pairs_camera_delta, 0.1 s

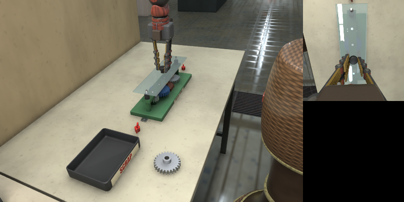R 47 -148 1002, 7 83 55, -91 -18 38, 28. Base. Camera 571, -8 -83 -55

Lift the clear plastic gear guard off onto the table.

position x=-1 y=-26 z=-18 rotation rx=+0.0 ry=+0.1 rz=+0.1 grip=-8 | base forward=+0 left=+0 turn_left=+0.0
